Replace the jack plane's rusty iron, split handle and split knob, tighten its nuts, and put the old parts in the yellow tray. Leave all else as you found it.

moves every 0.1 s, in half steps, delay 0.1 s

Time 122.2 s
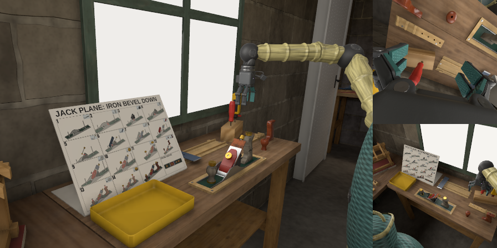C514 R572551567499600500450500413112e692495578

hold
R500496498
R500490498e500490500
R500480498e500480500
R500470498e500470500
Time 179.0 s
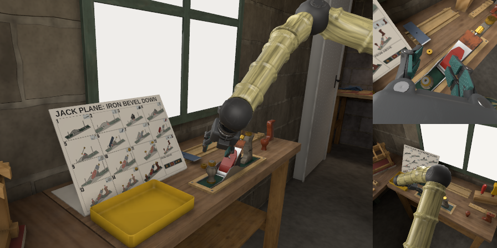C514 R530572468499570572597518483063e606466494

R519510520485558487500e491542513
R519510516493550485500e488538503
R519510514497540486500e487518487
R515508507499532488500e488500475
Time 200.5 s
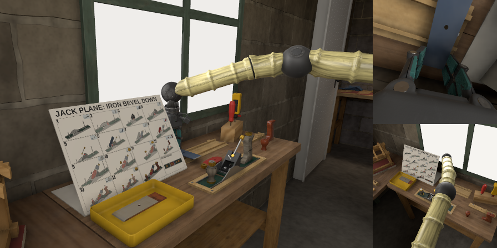C514 R488590523500600501436500424049e602499501

R509452493498508500500
R515464491500514498500
R527460486504524496500e521448520
R544448477509536493500
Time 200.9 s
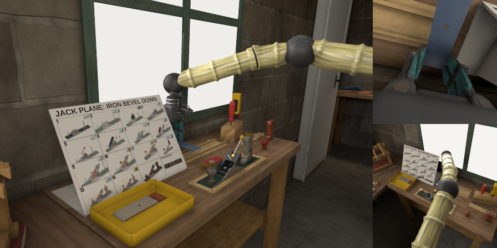C514 R490583522500600501429501429049e604492503

R569436465517552489500
R586434453525564486500
R595438445533570485500e519384461
R597446445537574485500
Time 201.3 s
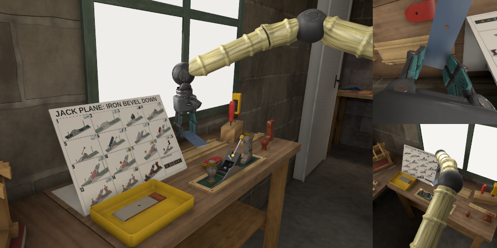C514 R506570514509599514407513464049e611470504

R597456445543574487500
R595462445549572490500e492418403
R587472443553568494500e484436392
R575482442552564498500e475456386
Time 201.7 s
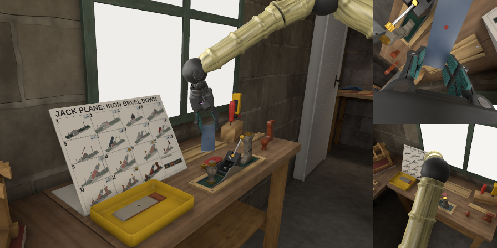C514 R526562503528589536405520523049e613448489

R554494450548552500500e470480395
R533504460540538501500
R516512471528526500500
R504514478520516500500
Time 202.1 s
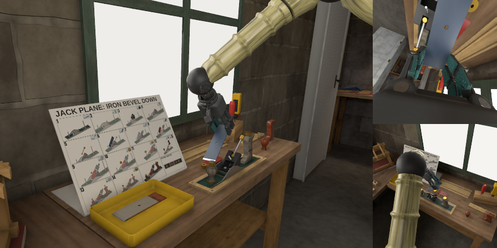C514 R537562494542575551419505559049e608442467

R495516484512508499500
R491518487506504498500
R493510491
hold
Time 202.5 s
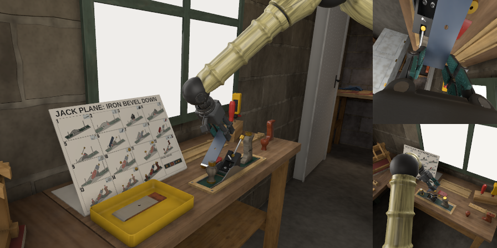C514 R536565490546571554423501564049e603447459

hold
hold
R506500494
R515502489
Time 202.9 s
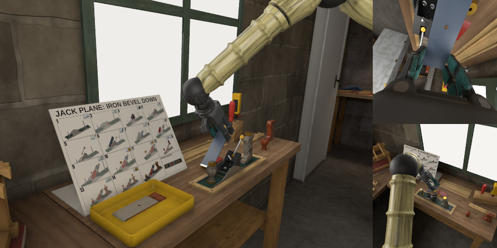C514 R536565490545571554423501564049e602447458

R528500478e510482495
R536498471502502502500e513476493
R536500475
R529502482
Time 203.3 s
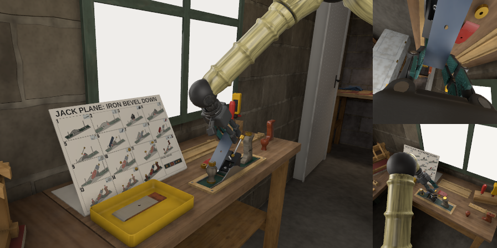C514 R543566485545571554423499564049e605443456

R521506494
R514508501
R512510505
R508508505
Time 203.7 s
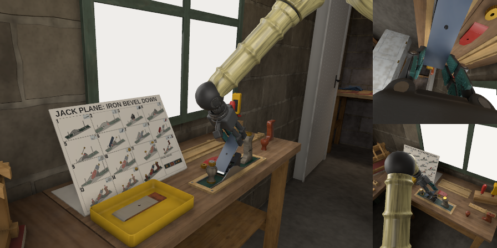C514 R547568485545571554424499565049e605442456

R504504502
R502500500
hold
hold
hold
